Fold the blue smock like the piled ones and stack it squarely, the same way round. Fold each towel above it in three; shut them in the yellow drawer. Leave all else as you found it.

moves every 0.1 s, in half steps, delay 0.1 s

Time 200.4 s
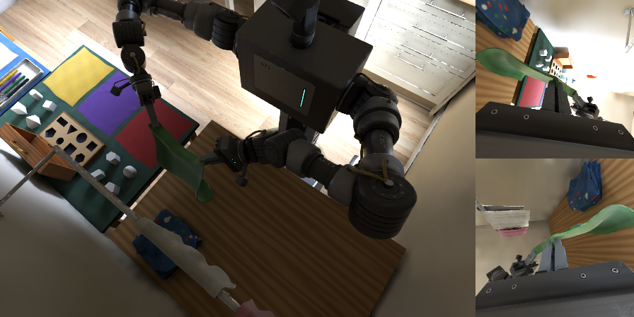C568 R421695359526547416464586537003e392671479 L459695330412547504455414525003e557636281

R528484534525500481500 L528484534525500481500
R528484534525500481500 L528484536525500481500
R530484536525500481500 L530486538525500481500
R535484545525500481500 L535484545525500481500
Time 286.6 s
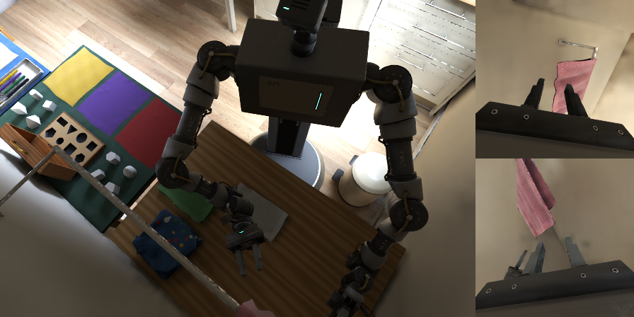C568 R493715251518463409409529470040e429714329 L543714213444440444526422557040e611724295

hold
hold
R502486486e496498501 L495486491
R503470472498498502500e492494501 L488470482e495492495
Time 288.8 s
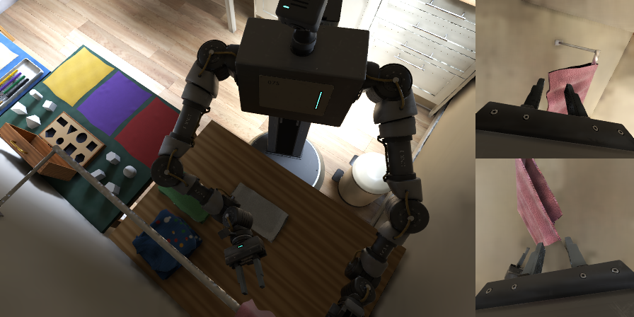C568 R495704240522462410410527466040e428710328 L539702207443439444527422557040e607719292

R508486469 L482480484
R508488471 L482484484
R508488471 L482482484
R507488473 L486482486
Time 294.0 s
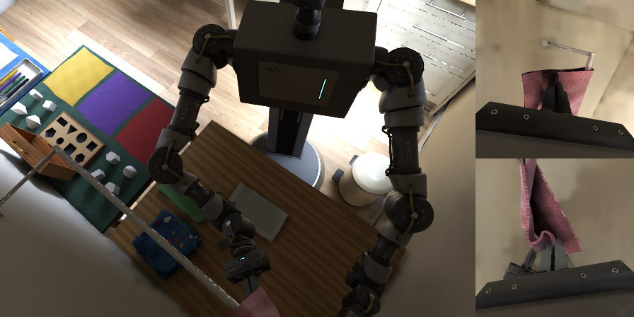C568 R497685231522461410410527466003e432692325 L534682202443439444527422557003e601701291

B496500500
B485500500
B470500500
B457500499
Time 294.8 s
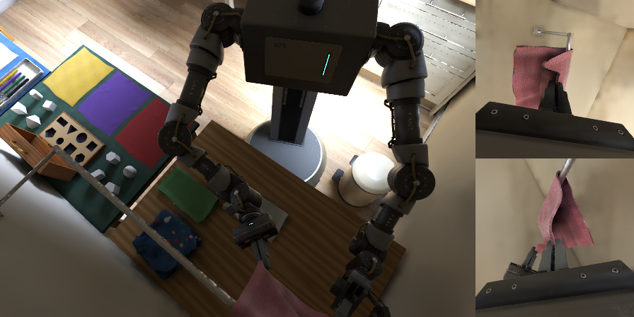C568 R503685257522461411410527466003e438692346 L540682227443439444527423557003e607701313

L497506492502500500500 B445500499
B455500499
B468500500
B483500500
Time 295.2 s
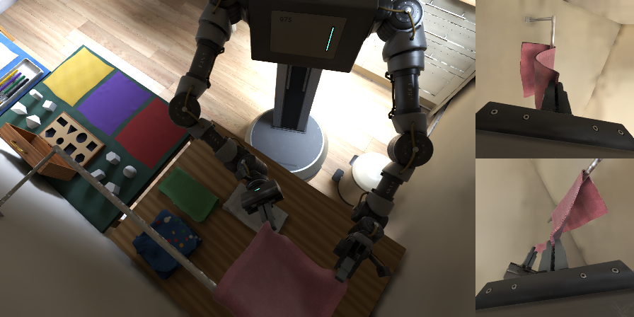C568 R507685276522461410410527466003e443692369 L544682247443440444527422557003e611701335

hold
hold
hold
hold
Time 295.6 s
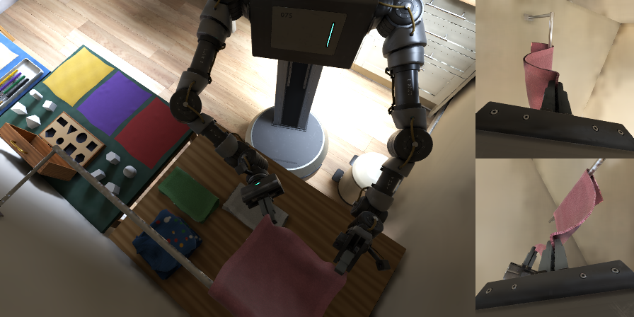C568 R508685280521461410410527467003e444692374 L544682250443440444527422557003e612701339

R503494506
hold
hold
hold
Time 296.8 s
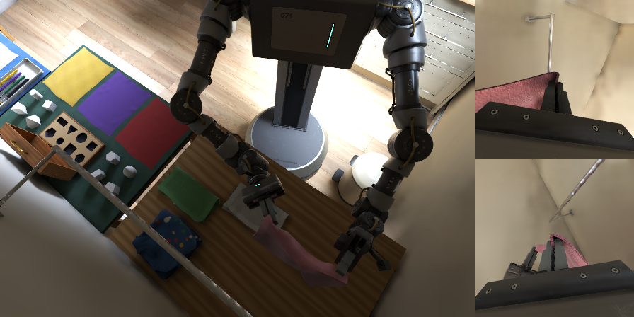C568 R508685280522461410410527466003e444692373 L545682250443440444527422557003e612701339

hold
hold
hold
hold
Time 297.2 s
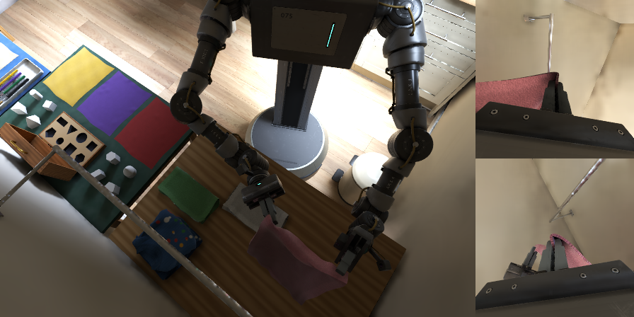C568 R508685280522461410410527466003e444692373 L545682250443440444527422557003e612701339

hold
hold
hold
hold
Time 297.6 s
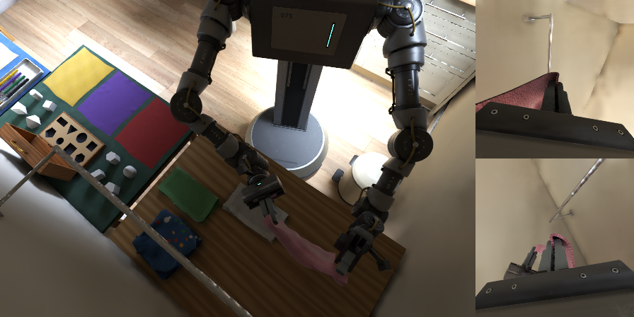C568 R508685280522461410410527466003e444692373 L545682250443440444527422557003e612701339

hold
hold
hold
hold
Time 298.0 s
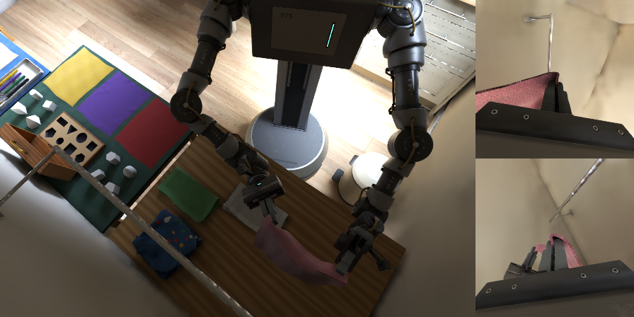C568 R508685280522461410410527466003e444692373 L545682250443440444527422557003e612701339

hold
hold
hold
hold
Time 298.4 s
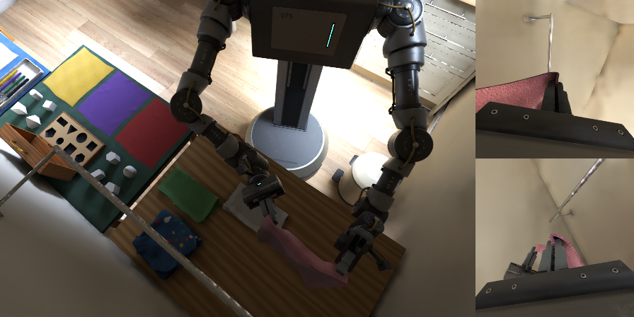C568 R508685280522461410410527466003e444692373 L545682250443440444527422557003e612701339

hold
hold
hold
hold
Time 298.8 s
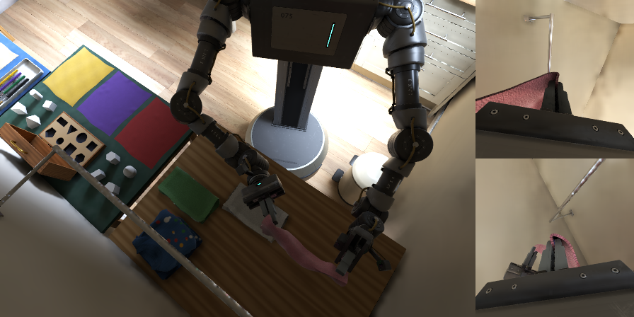C568 R508685280522461410410527466003e444692373 L545682250443440444527422557003e612701339

hold
hold
hold
hold
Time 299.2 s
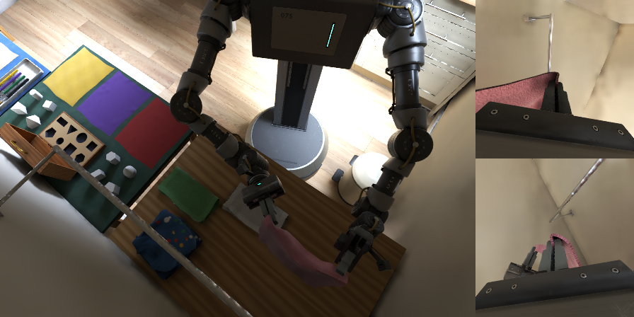C568 R508685280522461410410527466003e444692373 L545682250443440444527422557003e612701339

hold
hold
hold
hold
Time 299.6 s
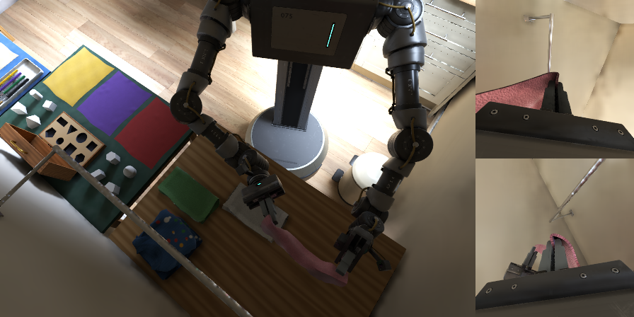C568 R508685280522461410410527466003e444692373 L545682250443440444527422557003e612701339

hold
hold
hold
hold
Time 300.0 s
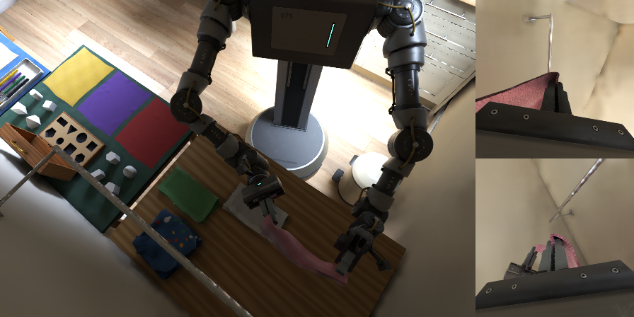C568 R508685280522461410410527466003e444692373 L545682250443440444527422557003e612701339

hold
hold
hold
hold
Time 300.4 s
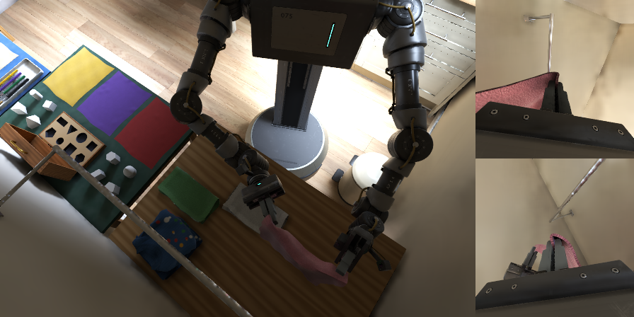C568 R508685280522461410410527466003e444692373 L545682250443440444527422557003e612701339

hold
hold
hold
hold
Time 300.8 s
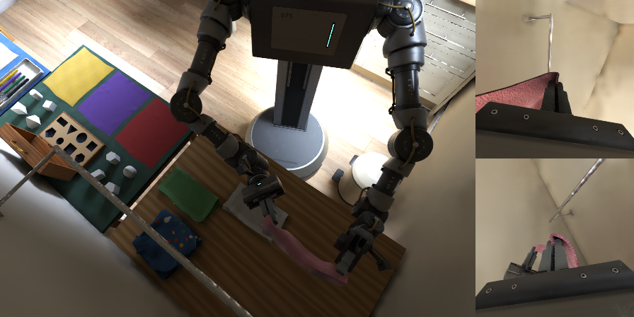C568 R508685280522461410410527466003e444692373 L545682250443440444527422557003e612701339

hold
hold
hold
R495498511513498492500 L497494512511498493500
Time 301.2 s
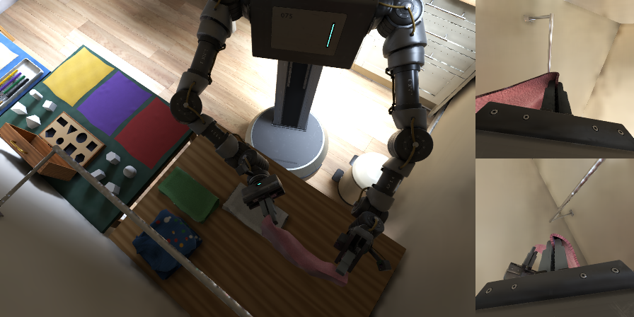C568 R508685280522461410410527466003e444692373 L545682250443440444527422557003e612701339

R489494521524496485500 L495494526522496485500e600432488
R484490530531496480500 L498494536531494480500e612414490
R486490532531496480500 L497496540531494478500
R484492530533496480500 L495496538531494478500
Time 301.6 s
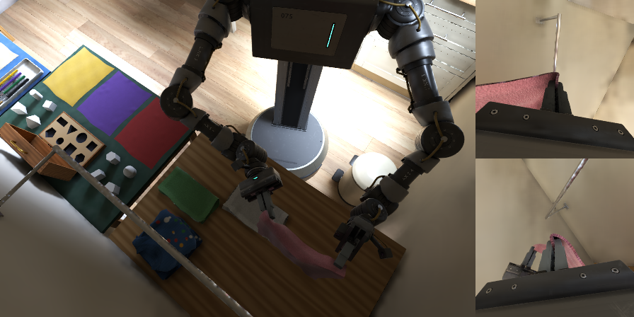C568 R507684283521472406413539469003e438688375 L544681254441452435519414547003e626691338

R484494528533494480500 L494496535531496478500
R484494528533494480500 L494498535531496478500
R486494531533496478500 L495496538531494478500
R488492531533496480500e457452523 L495496540531494480500
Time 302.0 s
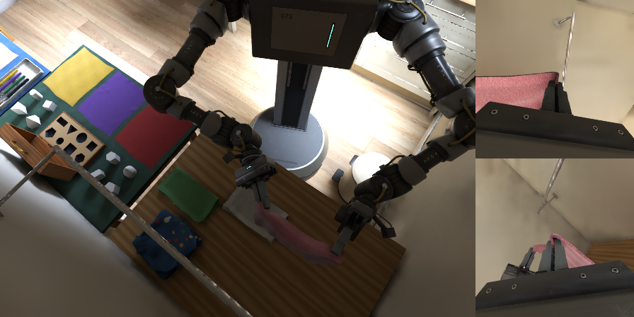C568 R503683290521493403422559479003e427682380 L543681262438479424502403525003e640678339

R488492533533494480500 L495496540533494480500
R486494531535494480500 L495496540533494478500
R486498532535496480500 L495496540531494478500e509418507
R484498544535496480500 L495498554533494480500e498416504
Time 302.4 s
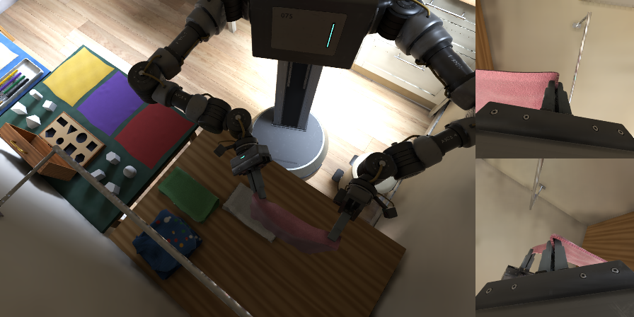C568 R501681296525511404432573491003e419673385 L542680270441505420487401503003e646665341

R485500559534494484500 L494504568534494482500e486418502
R483502568536492486500 L490504579534492484500e470416500
R483504568536492486500e474446527 L490504581532492484500e452408500
R483504568536492486500e476450531 L488504581534492484500
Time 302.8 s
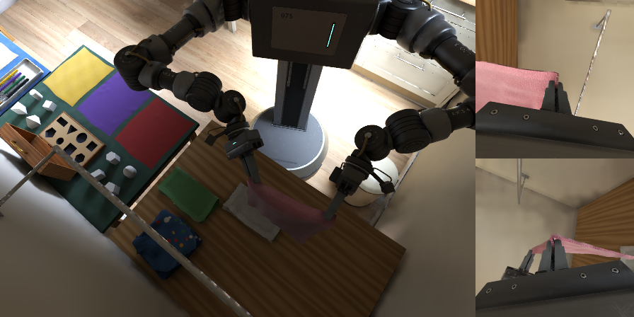C568 R498681306531527409440580504003e414661389 L541680282445526421478404484003e644649341

R483506568534492486500 L488504579534492484500
R483502568534492486500 L490504579534490484500
R485500571534492486500 L492504584536490482500
R485500571534492486500 L492504584536490482500e428408525
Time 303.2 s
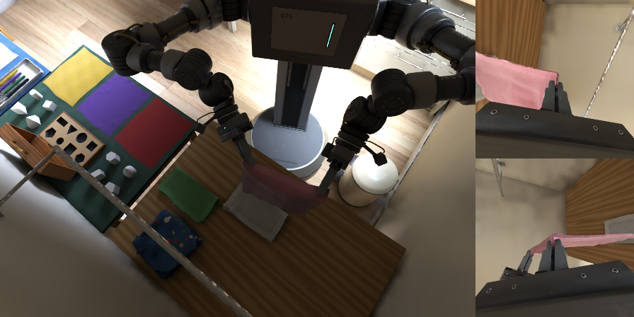C568 R494681322540546421448583522003e408653396 L539681300454551427469414459003e632631342

R487500571534492486500 L489504585534492484500e436416530
R487498571534492484500 L489504585534492484500
R487498571534492486500 L491504586536492484500
R487500569532492486500 L492502584536492484500e451440536
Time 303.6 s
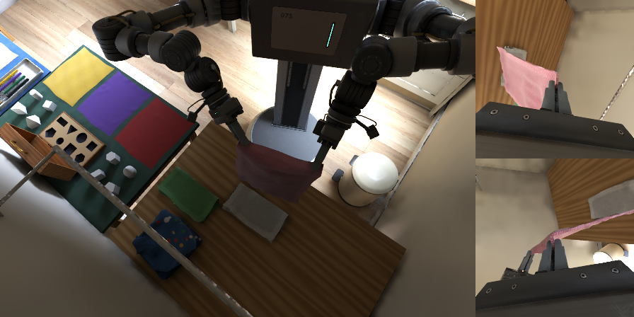C568 R491681337549558435455581539003e402648405 L537681317465571439464430439003e619615348

R487498569532492486500 L489502585534492486500e455440541
R489502575530492488500 L491506590530494488500e459454535
R490508581525492491500 L492512594527496491500e467474522
R492512582523494493500 L494514594525496493500
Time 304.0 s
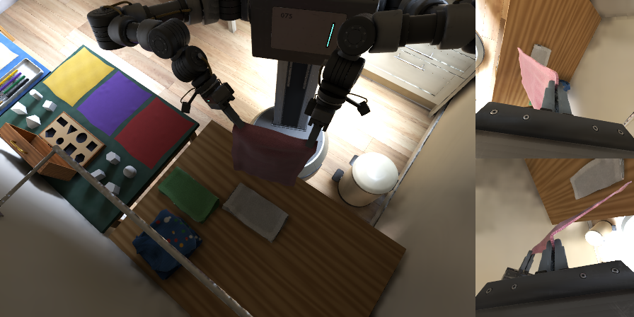C568 R488682351558566451460575553003e397647415 L535682335475585454462447424003e610604355

R494512582523494495500 L495514592525496493500
R494512582523494495500 L495516592525496493500
R492512584523494493500 L494516594525496493500
R492512584523494493500e481504556 L492514594523496493500
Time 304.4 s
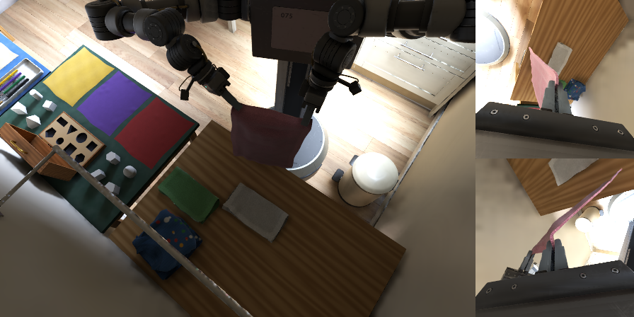C568 R487684368562570464460567562003e393648424 L534685353480593468463463415003e604600358

R492512582523494493500e487502555 L493512590523494493500
R495506554517496496500e492498535 L496508562517496496500
R499502522
L502500502
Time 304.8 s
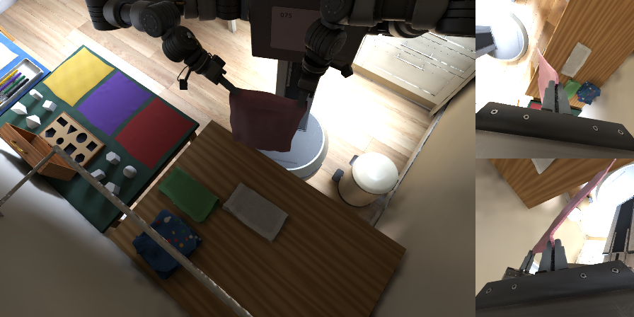C568 R485686382566571475461561569003e389649435 L533686369484597479464475410003e598599359

hold
hold
hold
hold
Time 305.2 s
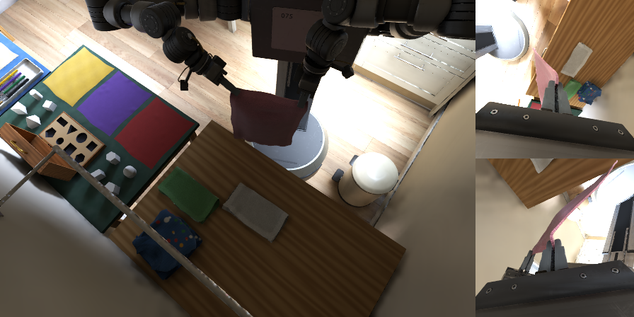C568 R486686381566571476461560570003e389649435 L533687368484597480464475410003e598599359

L498500502
L498500500
hold
hold
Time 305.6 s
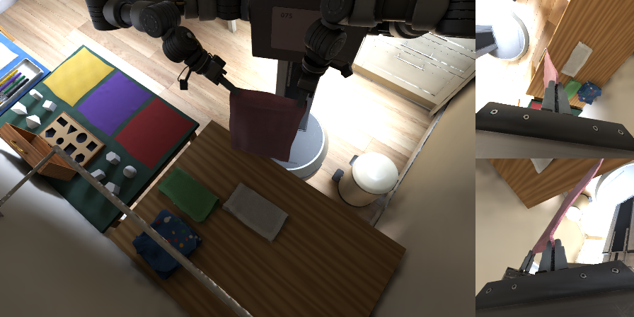C568 R485686381566571475461560570003e389649435 L533687369484597480464475410003e598599359

R500500502
hold
hold
hold
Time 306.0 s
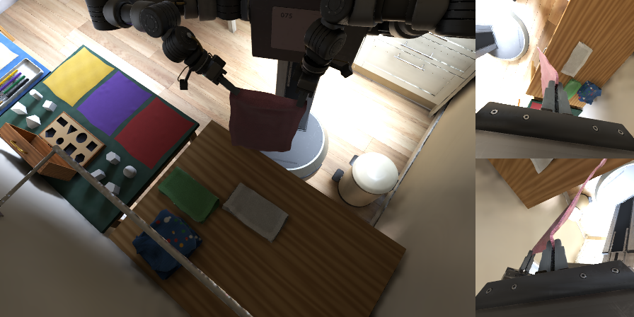C568 R485686382566571475461560570003e389649435 L533687369484597480464475410003e598599359

B500500497
B500500488
B500500472
Re501484508 B500500454
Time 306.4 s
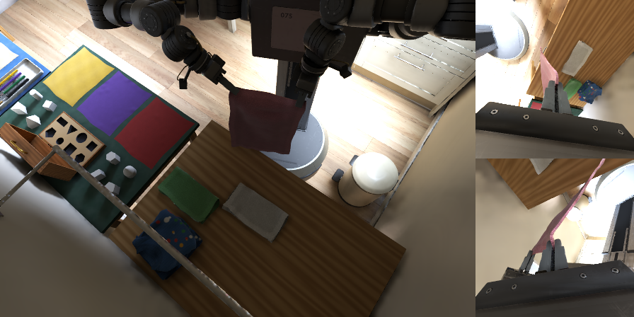C568 R484686382565571474462560570003e389649436 L531687369483597480463475411003e597599359

R496500503500502500500 B500500440
Re500480514 L496498503 B500500431
L498498504500502498500 B500500427
R500498502e503486508 L500500502 B500500426
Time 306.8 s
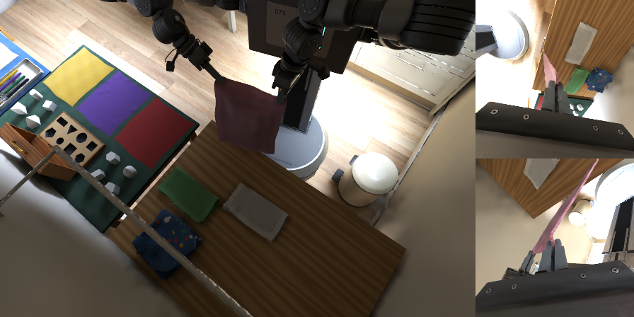C568 R471686395560571463475560576003e388647462 L515687373481597483448475418003e581599352

B500500432
B500500440
B500500453
R502500498e497510494 B500500468
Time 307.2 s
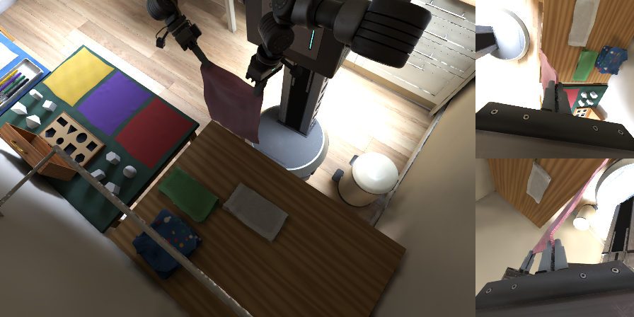C568 R461686410552571453490560579003e392645495 L500687381478597487433476430003e559599348

Re495516491 B500500485
R505500495e490530483 L504500497
hold
hold
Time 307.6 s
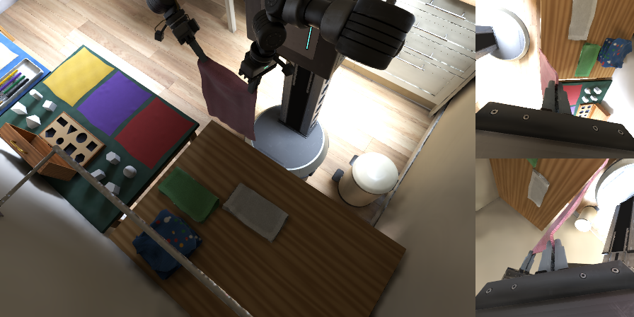C568 R459686414550571450493560580003e394648502 L497687383478597488430476433003e552599348

hold
hold
hold
hold
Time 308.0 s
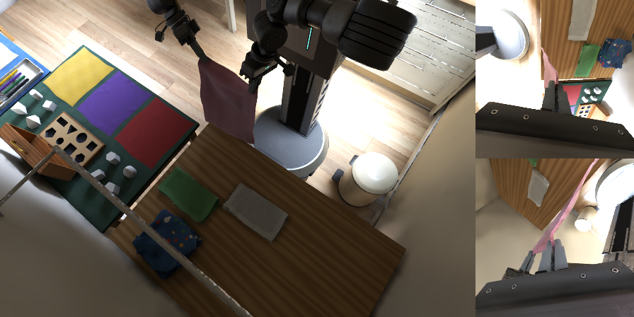C568 R459686414550571451493560580003e393649501 L497687383478597488430476433003e553599348

hold
hold
hold
hold
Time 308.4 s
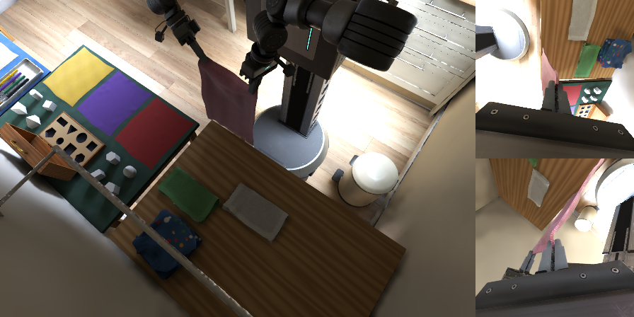C568 R459686413550571451493560580003e393649501 L497687382478597488430476433003e553599348

hold
hold
hold
hold
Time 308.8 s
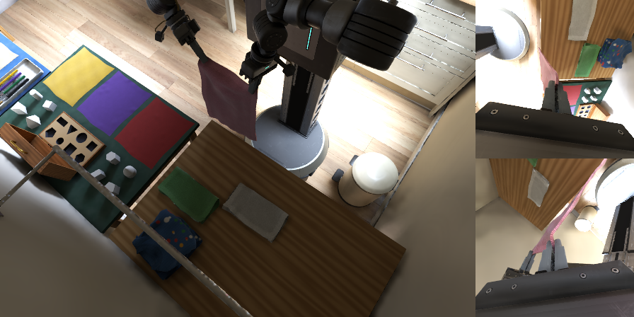C568 R459686413550571451493560580003e393649501 L497687382478597488430476433003e553599348

hold
hold
hold
hold
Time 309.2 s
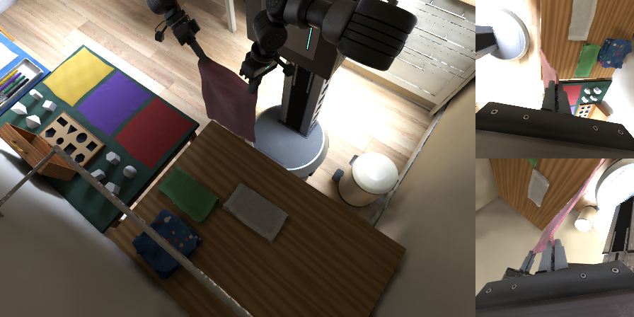C568 R459686413550571451493560580003e393649501 L497687382478597488430476433003e553599348

hold
hold
hold
hold
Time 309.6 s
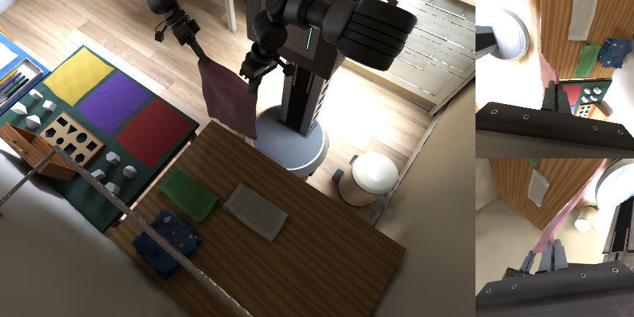C568 R459686413550571451493560580003e393649501 L497687382478597488430476433003e553599348

hold
hold
hold
hold
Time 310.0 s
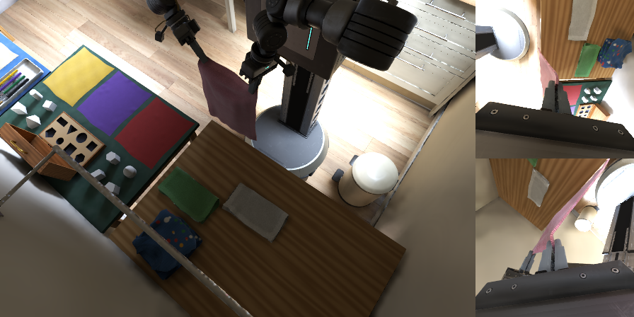C568 R459686413550571451493560580003e393649501 L497687382478597488430476433003e553599348

hold
hold
hold
hold
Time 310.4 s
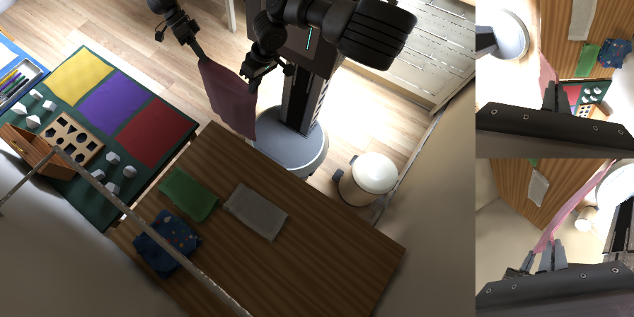C568 R459686413550571451493560580003e393649501 L497687382478597488430476433003e553599348

hold
hold
hold
hold
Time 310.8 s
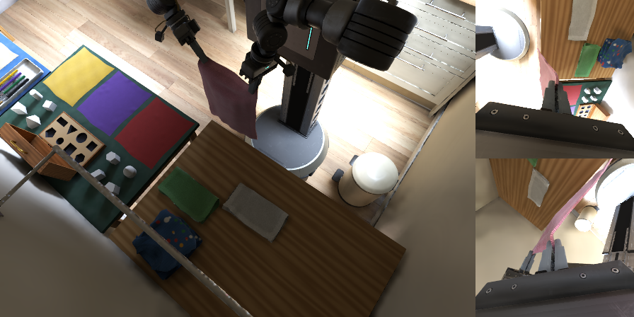C568 R459686413550571451493560580003e393649501 L497687382478597488430476433003e553599348

hold
hold
hold
hold
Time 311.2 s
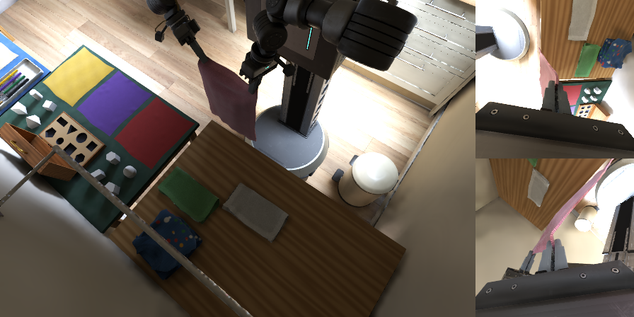C568 R459686413550571451493560580003e393649501 L497687382478597488430476433003e553599348

hold
hold
hold
hold
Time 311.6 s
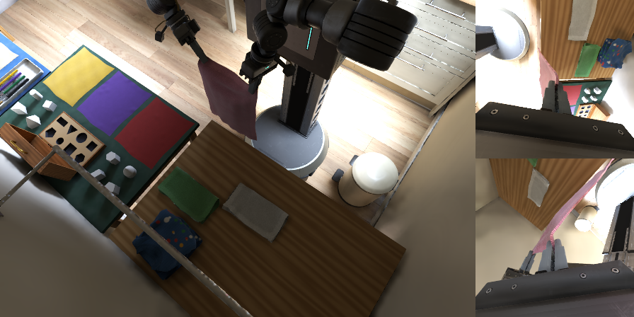C568 R459686413550571451493560580003e393649501 L497687382478597488430476433003e553599348

hold
hold
R498518500502500498500 L500518500502500498500
R496538501504500497500e500512502 L498538500504500497500
R494550501507500495500 L498552500506500497500
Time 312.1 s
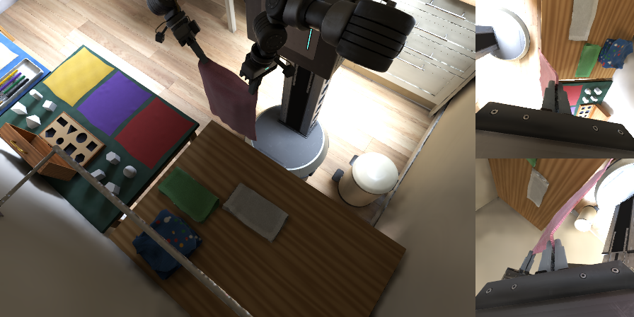C568 R459688414550571451493559580003e393650501 L497689383478597489430477432003e552600347

R492548499505498495500 L494550499506498497500
R487546490 L489548491
R480544481 L480544481500500498500
R477542475 L477542475
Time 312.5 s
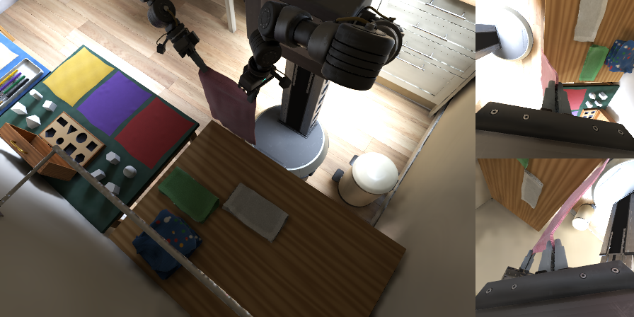C568 R457698412553571454494558582003e392654501 L495699381480598492430480431003e547607343

R473544470 L473542470
R468544462500502502500 L470542462500500502500
R465544455 L466542453
R464542451498502502500 L464542449498500502500e488536482
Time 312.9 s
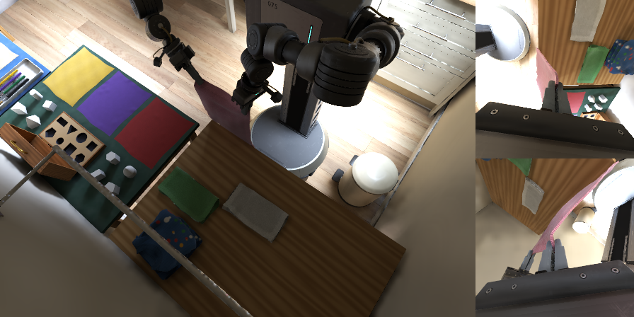C568 R451707406553571454494558582003e391659497 L490708375480598492430480431003e542615340

R462542449 L462544449e486534486
R462542451498500502500 L462542451496500503500
R460544451498500504500 L462542451
R460544449 L462542449
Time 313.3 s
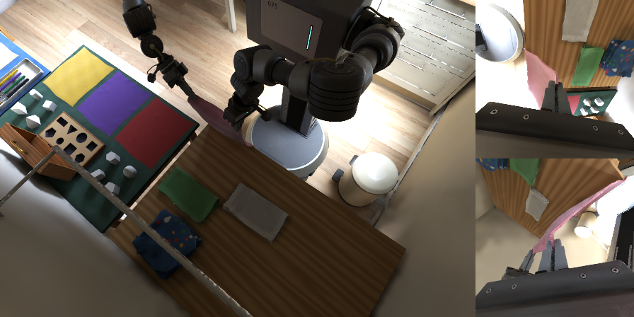C568 R445715397552571453493558581003e390663490 L483715366480597491430479431003e540623336

R462542449498502502500e497516461 L462542449498500502500
R464542451498502502500e501514464 L462544449
R462542451e501516460 L462544451498500504500
R462544451498500502500e501518456 L462542451498502504500
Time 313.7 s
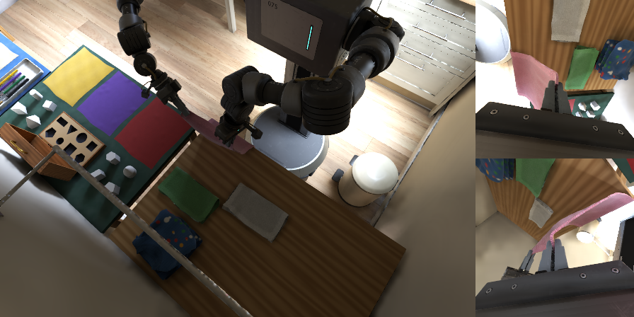C568 R436725385551571452492559580003e390666482 L474726354479597489431477431003e537631333

R462542449498500502500 L462540451496500503500
R462544449498502504500 L462544451
R460542449498502504500 L462544449498500502500
R462542451 L462542449498502502500e482532502
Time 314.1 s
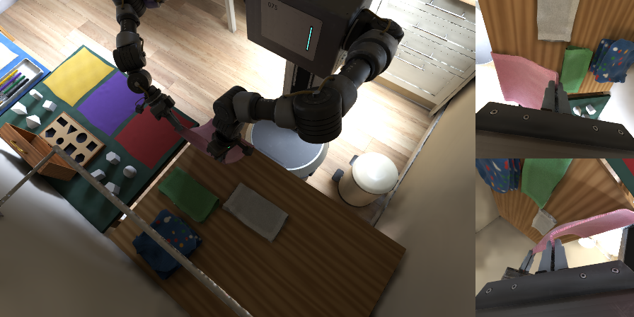C568 R428733375550571451492561579003e391670472 L466734344477597487431475432003e534640332

R464542451496500501500 L462542451496500503500
R462542451 L462540451
R463542455498502502500 L465540455498500502500
R476526469 L476524469
